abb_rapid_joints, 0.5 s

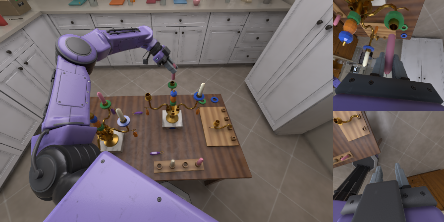R joints 101 60 101 87 -28 -145 63, 523 -359 407, 0 0 -100, 39 -92 0, 35. L joints 117 40 37 59 18 -79 -65, 647 277 319, 16 -70 -69, 97 25 -4, 23. Torso joints 760. Base. Head 29 54. Camera 114 35 746, 51 28 -81, 48 -88 0
T_ROB_R: MoveAbsJ [101.1,60.0,101.2,87.3,-27.7,-144.6,63.1], vmax, fine, tool0;
T_ROB_R: g_MoveTo 35.3;
T_ROB_L: MoveAbsJ [117.2,40.4,37.0,59.2,17.7,-79.5,-65.4], vmax, fine, tool0;
T_ROB_L: g_MoveTo 22.7;
Set_torso [759.8];
Set_base [0.0,0.0,0.0];
Set_head [28.6,54.3];

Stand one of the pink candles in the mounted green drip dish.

T_ROB_L: MoveAbsJ [116.1,40.6,37.1,58.9,17.6,-79.0,-66.5], vmax, fine, tool0;
T_ROB_L: g_MoveTo 0.4;
Set_head [28.5,54.3];
